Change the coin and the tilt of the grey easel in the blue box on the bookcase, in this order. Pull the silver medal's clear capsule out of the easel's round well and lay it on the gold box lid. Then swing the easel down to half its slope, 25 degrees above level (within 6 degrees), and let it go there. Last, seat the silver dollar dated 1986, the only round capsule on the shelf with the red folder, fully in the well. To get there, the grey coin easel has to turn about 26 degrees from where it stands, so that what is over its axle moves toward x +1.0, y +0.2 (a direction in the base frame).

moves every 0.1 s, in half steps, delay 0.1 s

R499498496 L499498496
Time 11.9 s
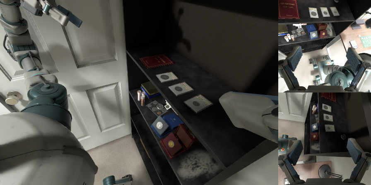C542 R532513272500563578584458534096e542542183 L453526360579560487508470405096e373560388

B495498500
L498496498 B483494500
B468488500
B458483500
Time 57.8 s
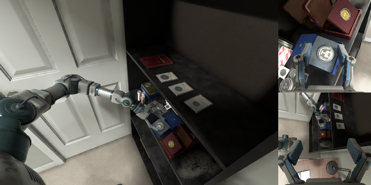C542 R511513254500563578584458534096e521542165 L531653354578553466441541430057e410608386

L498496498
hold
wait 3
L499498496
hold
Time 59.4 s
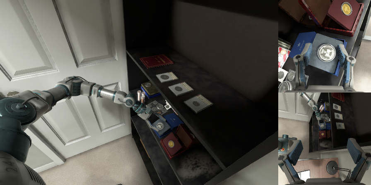C542 R511514254500563578584458534096e521542165 L532657355576554464439541432057e412610385

L502494500
L502494500
L502494500
hold
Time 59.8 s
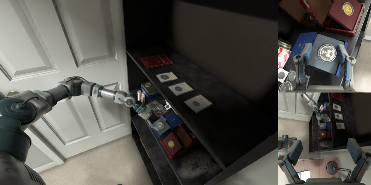C542 R511513254500563578584458534096e521542165 L533656356576554464439541432057e413610384

L500496500
hold
hold
hold
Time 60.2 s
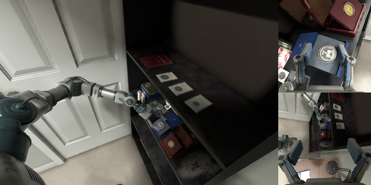C542 R511513254500563578584458534096e521542165 L534656356576554464439541432057e413610384

hold
L500496498
hold
L500496498
hold
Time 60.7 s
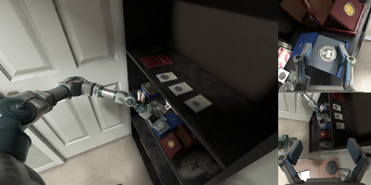C542 R511513254500563578584458534096e521542165 L534656356576554464439541432057e413610384

hold
hold
L500496500
hold
L500498498
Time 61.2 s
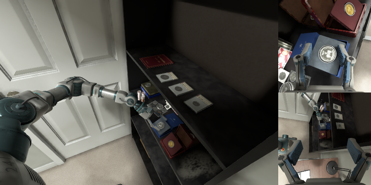C542 R511513254500563578584458534096e521542165 L534656356576554464439541432057e414610384

L500498498
L500498498
L498498498
hold
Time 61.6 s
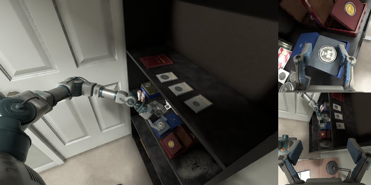C542 R511513254500563578584458534096e521542165 L534657356576554464439541432057e414611384

L496498497
L497496495
L497496495
hold
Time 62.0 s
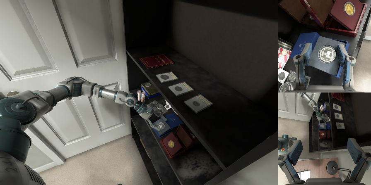C542 R511513254500563578584458534096e521542165 L534657356576554464439541432057e414611384

hold
hold
hold
hold
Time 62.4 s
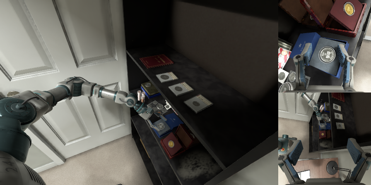C542 R511513254500563578584458534096e521542165 L534657356576554464439541432057e414611384

L488476500496498499533
L475456504488494498500
L466456513480490497500
L465466521472486496500
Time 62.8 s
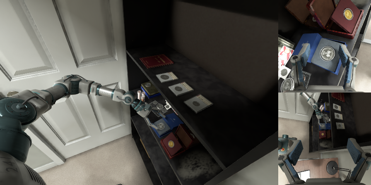C542 R512513254500563578584458534096e521542165 L530651357578551463442537428072e410608385

L471476522468482497500
L477484517468480499500
L484492514470480500500
L486498510472478500500
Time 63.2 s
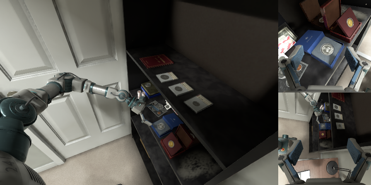C542 R511513254500563578584458534096e521542165 L525647361584541464453519414090e401605386

L491506507471478502500
L495510505469478502500
L499512504472476500500
L502512500472476500500
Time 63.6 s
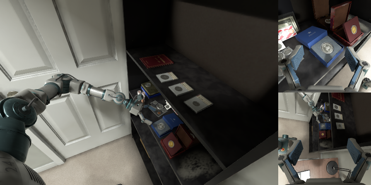C542 R511513254500563578584458534096e521542165 L523649363589535470469498405090e398606386

L504512499472476498500
L506514499474476496500
L510512497477474495500
L515512496477472493500
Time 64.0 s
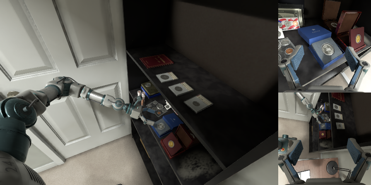C542 R511513254500563578584458534096e521542165 L525653364594528481486479403090e398610384

L521508497479470493500
L523504497483468493500
L527496496489466492500
L531496496493464495500
